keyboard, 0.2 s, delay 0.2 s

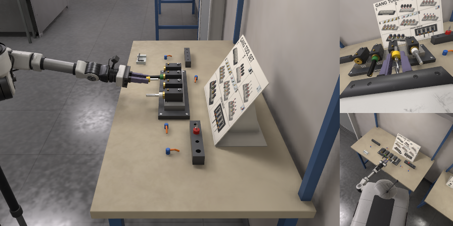R -105 640 1164, 99 16 0, 0 0 -100, 23. Base. Camera 1610, 0 57 82, 100 0 0

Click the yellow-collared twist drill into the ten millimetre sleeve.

> d3 f10 w2 x23
